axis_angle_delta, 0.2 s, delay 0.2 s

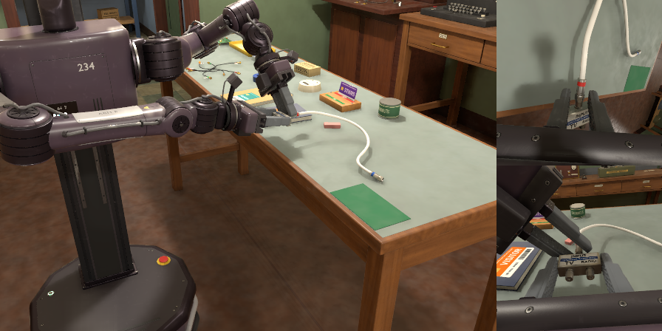R 274 450 881, -8 97 -23, 100 8 0, 54. L 266 485 880, 62 11 -78, 77 9 63, 23. Camera 1216 -47 1312, -81 35 -47, 41 91 -2

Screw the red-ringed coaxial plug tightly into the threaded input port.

right position: 0.0 0.0 0.0; gripper: 4.4
left position: 0.3 0.4 -0.3; rotation: -0.78 0.30 -0.55 25.2
